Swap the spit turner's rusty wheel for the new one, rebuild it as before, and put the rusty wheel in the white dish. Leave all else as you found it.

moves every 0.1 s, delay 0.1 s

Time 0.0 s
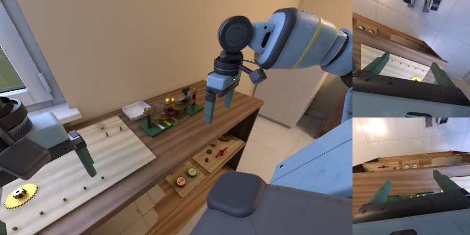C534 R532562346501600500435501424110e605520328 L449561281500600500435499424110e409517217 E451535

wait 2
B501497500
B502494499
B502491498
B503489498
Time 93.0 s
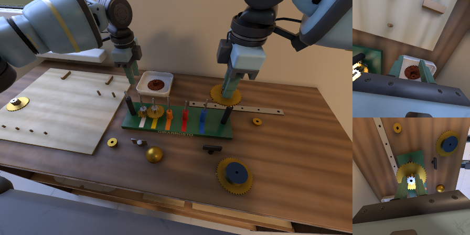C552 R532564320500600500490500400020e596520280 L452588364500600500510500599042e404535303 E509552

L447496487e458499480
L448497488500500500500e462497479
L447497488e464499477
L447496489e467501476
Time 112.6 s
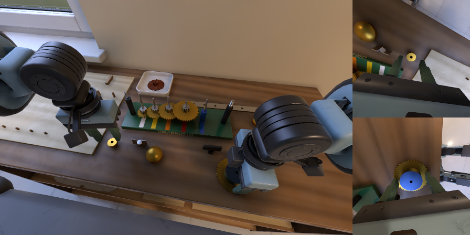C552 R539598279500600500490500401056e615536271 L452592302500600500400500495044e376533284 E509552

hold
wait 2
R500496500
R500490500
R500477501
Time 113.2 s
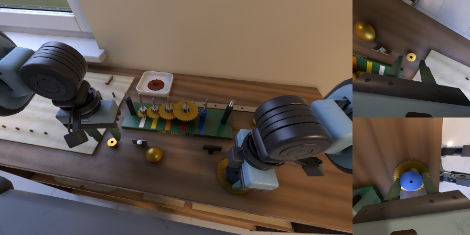C552 R539597279500600500490500401054e615535271 L452592302500600500400500495044e376533284 E509552

R499465503e499477498
R497456508e496471498
R494452513
R491454520
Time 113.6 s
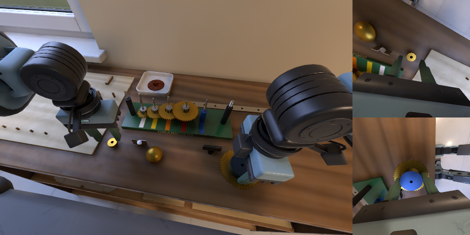C552 R538581282500600500490500401054e613524270 L451591302500600500400500495044e376533284 E509552

R489459527
R486468535
R483475541
R482485545e472492516
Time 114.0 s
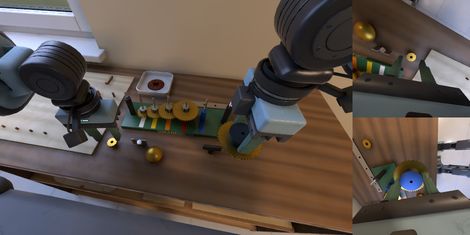C552 R533565294500600499490499401054e604518275 L451591302500600500400500495044e376533284 E509552

R482493546e470497517
R482502545e470502517
R483508542e471506516
R487511533e477506512
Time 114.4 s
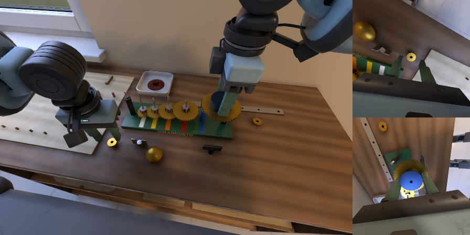C552 R525563313500600499490499401054e592519282 L452591302500600500400500495044e376533284 E509552

R492511521
R497508510
R499504503
hold
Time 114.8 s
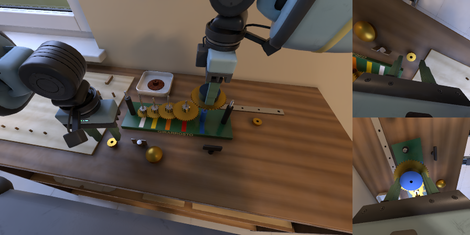C552 R521567321500600500490500401054e588520284 L452591302500600500400500495044e376533284 E509552

R500500500
R500500500
hold
hold
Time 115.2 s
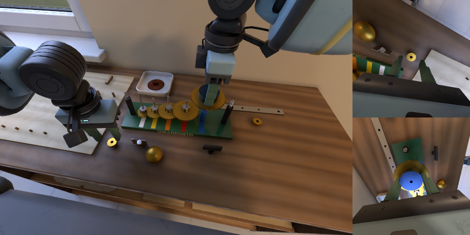C552 R521568321500600500490500401054e588521284 L452591302500600500400500495044e376533284 E509552

hold
R500501499
R500504499
R500506500
R500505500
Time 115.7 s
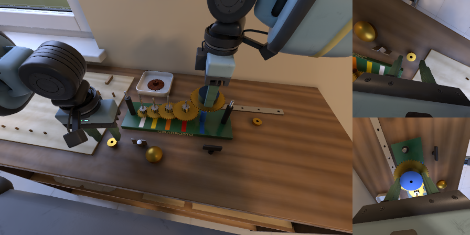C552 R521569321500600500490500401054e588522284 L451591302500600500400500495044e376533284 E509552

hold
hold
hold
R500506500
R500512500
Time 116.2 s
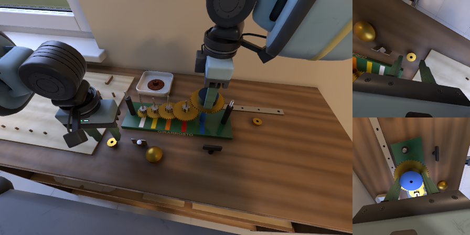C552 R521570321500600500490500401054e588523285 L451591302500600500400500495044e376533284 E509552

R500516500
R500516500
R500516500
R500513500
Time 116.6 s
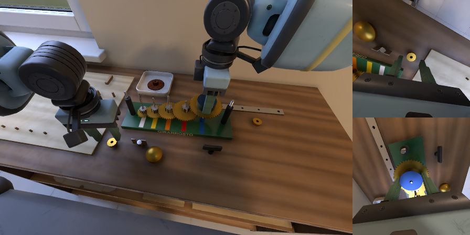C552 R521578321500600500490500401054e589527285 L452591302500600500400500495044e376533284 E509552

R500508500
R500505500
hold
hold
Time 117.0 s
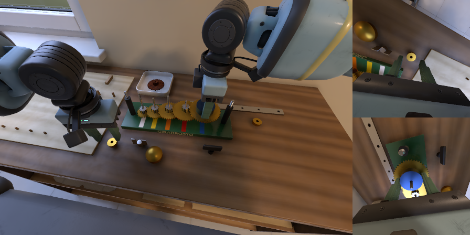C552 R521581321500600500490500401054e589528285 L452591302500600500400500495044e376533284 E509552

R500500500
R500500500500500500513
hold
hold
hold
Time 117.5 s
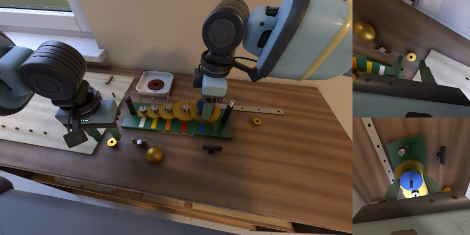C552 R521581321500600500490500401067e589528285 L452591302500600500400500495044e376533284 E509552

R500499500
R500494500e499492498
R500488500e500490498
R500483499
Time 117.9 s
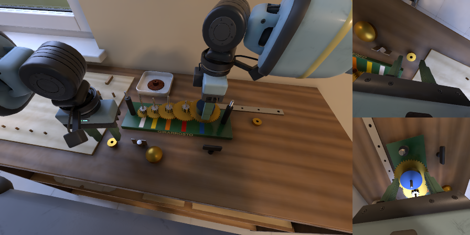C552 R521578321500600500490500401067e589526285 L452591302500600500400500495044e376533284 E509552

R500481499
R500479500
R502480501500500499476
R508480504
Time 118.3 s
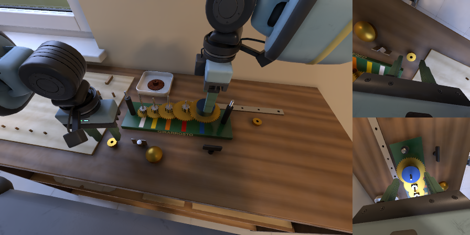C552 R522570321500600500490500401058e588522284 L452591302500600500400500495044e376533284 E509552

R516481509
R528485515
R539492520500501500500e517497492
R544502523
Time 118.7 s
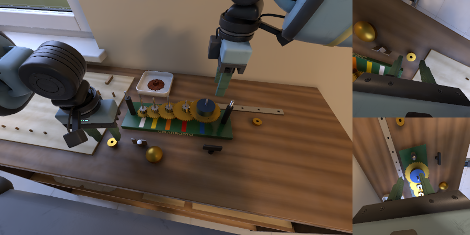C552 R533563327500600500489500401043e593520282 L452591302500600500400500495044e376533284 E509552

R543512523
R538525519
R531534516
R522541512e510519498
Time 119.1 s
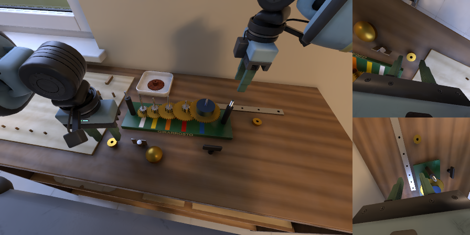C552 R549573336500600500489500401043e600526280 L451591302500600500400500495044e376533284 E509552

R515543508e507518499
R508537504500501500500
R503528501
R501517500
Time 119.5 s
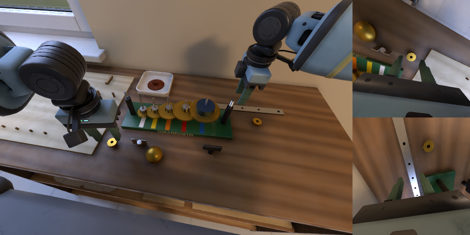C552 R553587338500600499488499401043e602532280 L451591302500600500400500495044e376533284 E509552

R500507500
R499501500501500500500
hold
R500500500
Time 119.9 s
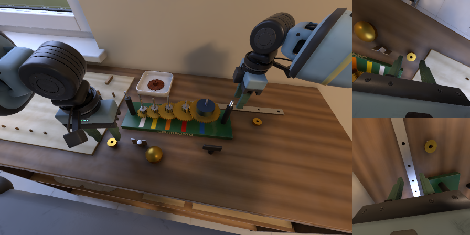C552 R553590338500600500488500401043e602535280 L452591302500600500400500495044e376533284 E509552

hold
hold
R500507500
R500515500
R500518499
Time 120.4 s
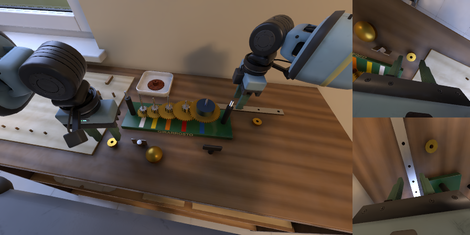C552 R553593338500600500488500401043e602536280 L452591302500600500400500495044e376533284 E509552

R500515499
R500510500
R500506500
hold
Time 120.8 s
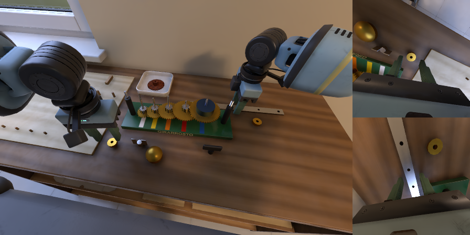C552 R553598338500600500488500401043e602539280 L452591302500600500400500495044e376533284 E509552

hold
R500500500500500500469
hold
hold
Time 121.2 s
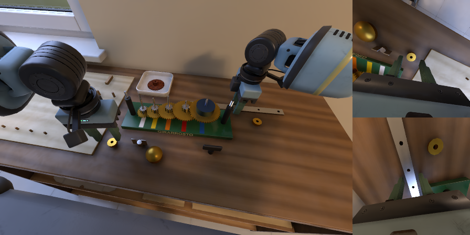C552 R553598338500600500488500401024e602539280 L452591302500600500400500495044e376533284 E509552

hold
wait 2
R500496500
R500490500
R497476500e498486501
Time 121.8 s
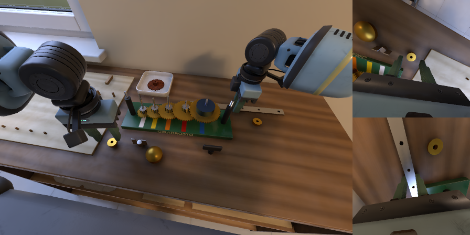C552 R553597338500600500488500401024e602538280 L451591302500600500400500495044e376533284 E509552

R493464499e496479501
R485455496e492476502
R477453494
R468459491
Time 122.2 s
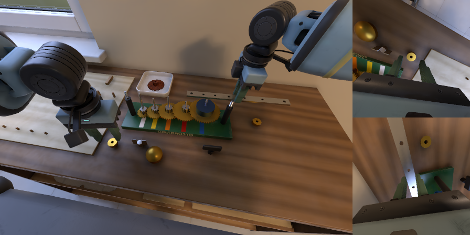C552 R547581337500600501488501401024e599530281 L452592302500600500400500495044e376534285 E509552

R460466489
R455472488
R452479487e470484509
R450485487e467487509
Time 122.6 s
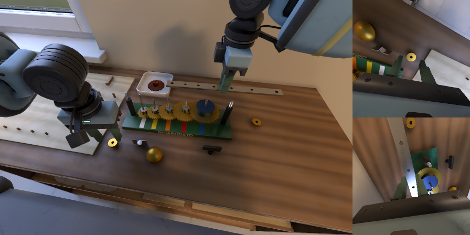C552 R529568331500600500488500401024e588523285 L452592302500600500400500495044e376534284 E509552

R449489487e465492509
R450494486e465494508
R453498487e467496506
R464503490e474501505
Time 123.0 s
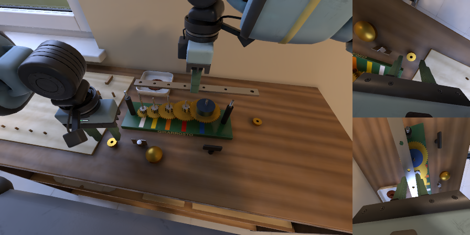C552 R507565325501600500488500401024e573519288 L452591302500600500400500495044e376533284 E509552

R476505493e483502503
R489505497e492500501
R497503499
hold
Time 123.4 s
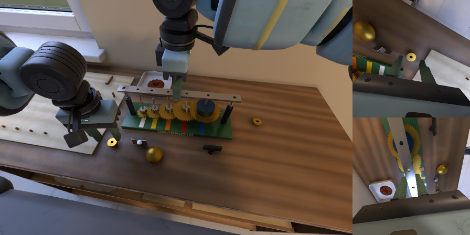C552 R501568324500600500488500401024e568520288 L452591302500600500400500495044e376533284 E509552

hold
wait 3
R500502500500499500500
R500504500
R500505500
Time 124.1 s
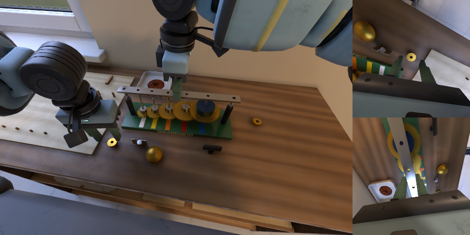C552 R501569324500600500489500401024e569521289 L452591302500600500400500495044e376533284 E509552

R500504500
R500503500
hold
hold
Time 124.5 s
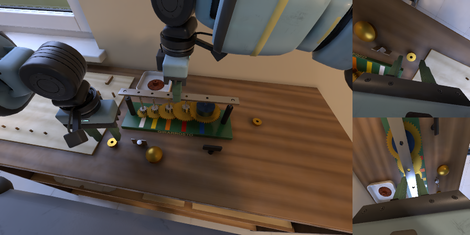C552 R501571324500600500489500401024e569522289 L452591302500600500400500495044e376533284 E509552

hold
R500503499
R500508499
R501510500
R501509500
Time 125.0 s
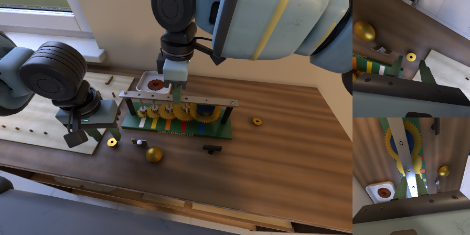C552 R501574324500600500489500401024e569524289 L452591302500600500400500495044e376533284 E509552

R500507500
R500505500
hold
hold
R500502500500500500513
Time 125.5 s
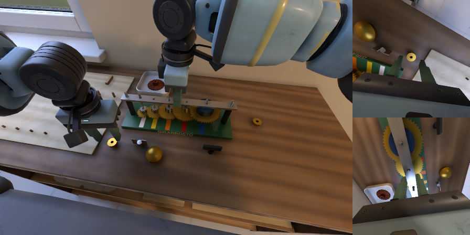C552 R501576324500600500489500401024e569525289 L452591302500600500400500495044e376533284 E509552

hold
hold
hold
R500497500
